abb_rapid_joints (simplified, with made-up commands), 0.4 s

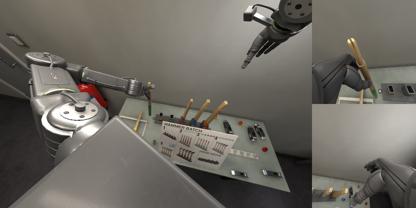R joints 117 16 -96 86 81 -81 71, 569 7 627, 0 0 -100, 100 0 0, 81, tips 13 -10 103, 18 89 104, 3 90 105, -11 90 102, -24 88 86. L joints 57 87 -90 132 26 -62 127, 407 342 317, 21 -31 -93, -62 -78 12, 12, tips 13 -21 104, 13 -54 105, 6 -38 53, -9 -36 47, -18 -36 42. Torso joints 896. Base. Head 39 55. Camera 109 47 835, 44 36 -82, 63 -78 0
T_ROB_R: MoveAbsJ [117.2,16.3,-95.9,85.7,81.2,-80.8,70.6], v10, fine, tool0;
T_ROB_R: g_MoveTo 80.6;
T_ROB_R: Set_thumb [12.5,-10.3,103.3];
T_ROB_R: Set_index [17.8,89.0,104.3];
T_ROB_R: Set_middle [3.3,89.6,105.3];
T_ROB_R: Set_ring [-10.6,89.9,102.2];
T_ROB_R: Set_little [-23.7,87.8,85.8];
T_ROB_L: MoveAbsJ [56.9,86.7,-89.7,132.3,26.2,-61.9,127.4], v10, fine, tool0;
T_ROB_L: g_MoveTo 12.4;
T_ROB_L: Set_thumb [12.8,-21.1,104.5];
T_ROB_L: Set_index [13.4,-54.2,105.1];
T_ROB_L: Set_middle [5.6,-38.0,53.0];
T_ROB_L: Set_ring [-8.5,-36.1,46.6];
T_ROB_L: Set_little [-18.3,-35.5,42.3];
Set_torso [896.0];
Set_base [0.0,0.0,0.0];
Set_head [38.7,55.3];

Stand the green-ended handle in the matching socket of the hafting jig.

T_ROB_R: MoveAbsJ [117.3,16.3,-95.9,85.8,81.2,-80.8,70.7], v10, fine, tool0;
T_ROB_L: MoveAbsJ [64.8,72.4,-92.6,126.5,29.0,-56.5,116.1], v300, fine, tool0;
T_ROB_L: g_MoveTo 0.0;
T_ROB_L: Set_thumb [14.3,-36.1,100.5];
T_ROB_L: Set_index [15.2,-40.6,100.5];
T_ROB_L: Set_middle [5.6,-38.0,52.9];
T_ROB_L: Set_ring [-9.0,-35.6,47.1];
T_ROB_L: Set_little [-18.0,-35.5,42.3];
Set_base [0.1,0.0,0.0];
